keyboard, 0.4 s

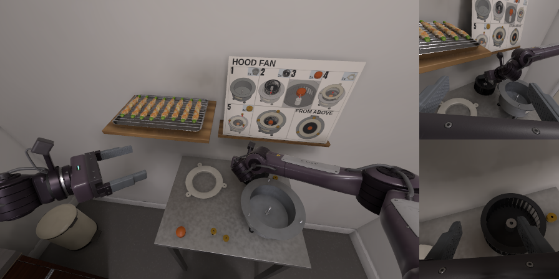R 173 612 478, 26 67 69, 94 -2 -34, 77. L -193 329 257, 80 22 56, 60 -14 -79, 110. Base. Head 0 44. Camera 775, 0 70 72, 100 0 0

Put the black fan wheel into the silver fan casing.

R> d11 f57 w49 i8 e10 l5 x30 L> a1
